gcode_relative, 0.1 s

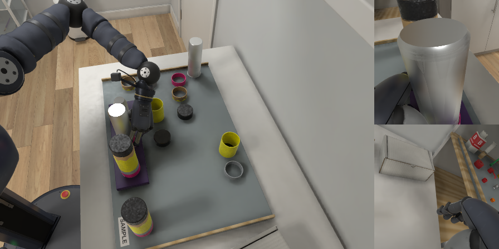R 465 -197 253, 0 0 -100, 100 0 0, 96, tips 15 -12 123, 21 106 124, 4 106 125, -13 107 122, -28 104 102. L 325 296 55, -46 -26 -85, -50 87 0, 57, tips 16 -10 124, 24 -81 126, 6 -81 125, -10 -43 56, -22 -42 51. Base. Camera 604 -95 772, -11 56 -83, 98 22 2

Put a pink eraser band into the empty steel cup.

T2 G91 G1 X6.7 Y3.9 Z4.3 A0.0 B0.0 C0.0 S63.7
T2 M100 (thumb) 0.0 1.8 0.0
T2 M100 (index) 0.0 -1.7 0.0
T2 M100 (middle) 0.0 -1.7 0.0
